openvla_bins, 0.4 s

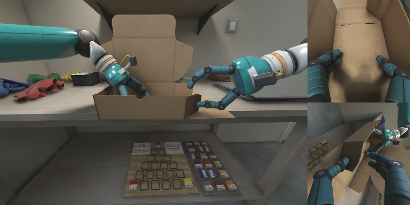R 125 -25 297, -83 32 46, -45 -87 -19, 47, tips 0 -33 146, 12 31 147, -12 31 147. L -40 -3 367, 65 70 29, -9 46 -89, 86, tips 0 52 146, 12 -51 147, -12 -51 146. Base. Camera 964, 0 -92 -39

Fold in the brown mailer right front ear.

87 123 139 133 84 136 94 128 128 128 128 128 128 128 128 128 128 128 128 128 128 128 174 128 128 128 128 128 128 128 128 128 128 128 128
